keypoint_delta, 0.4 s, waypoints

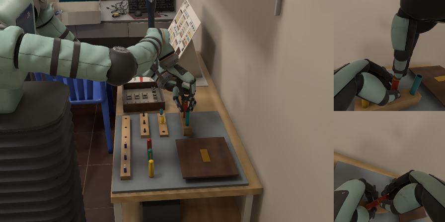R 58 551 1086, 0 100 -1, 84 0 -54, 0, tips 12 33 104, 20 50 106, 5 42 103. L 58 594 1089, 7 57 -82, -100 0 -9, 9, tips 13 -29 104, 20 -51 105, 5 -50 105. Base. Camera 661, 0 48 88, 100 0 0

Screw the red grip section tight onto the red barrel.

R500502498488500483512500517t500494500i499506500m500509501 L500500499494500500506500501t500503500i500497500m500498500 B501501500
